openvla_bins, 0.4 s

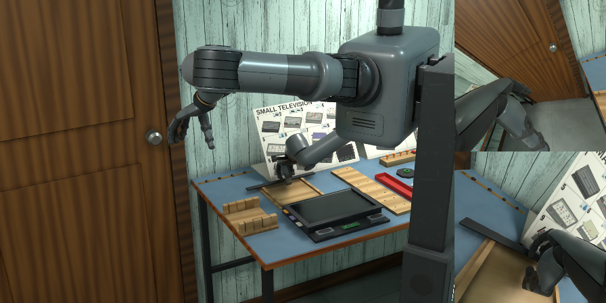R 223 120 2124, 5 92 39, -21 -37 91, 9, tips 17 29 108, 26 64 109, 6 44 74, -13 40 67. L -94 -30 1578, 5 92 38, 81 19 -56, 96, tips 17 13 122, 29 -106 123, 6 -107 125, -18 -107 121. Base. Camera 968, -5 -92 -39

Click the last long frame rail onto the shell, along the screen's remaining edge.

132 133 121 128 128 128 23 128 128 128 128 128 128 128 128 128 128 128 128 128 128 128 128 128 128 255 128 128 128 128 128 128 128 128 128 128 128 128 128 128 128
